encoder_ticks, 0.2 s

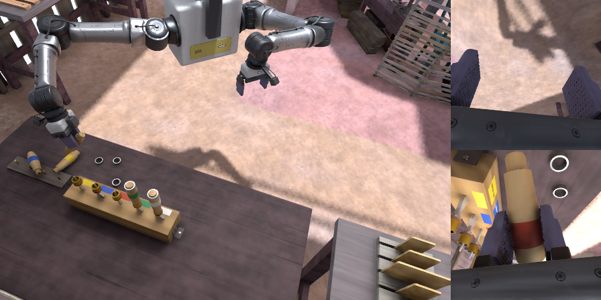R joints 62 107 -71 97 109 -64 -76, 343 -661 161, 34 14 -93, -85 48 -23, 32. L joints 104 18 -85 103 105 -96 86, 448 3 277, 0 0 -100, 0 -100 0, 94. Torso joints 261. Base. Camera 1151 -518 983, -53 32 -79, 45 89 6
2756,3268,1241,3150,3292,1323,1186,32,3228,2257,1078,3218,3241,957,3024,94,261,0,0,2048

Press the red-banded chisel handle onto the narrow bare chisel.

2777,3189,1287,3083,3350,1315,1262,0,3228,2257,1079,3218,3241,957,3024,94,261,0,0,2048
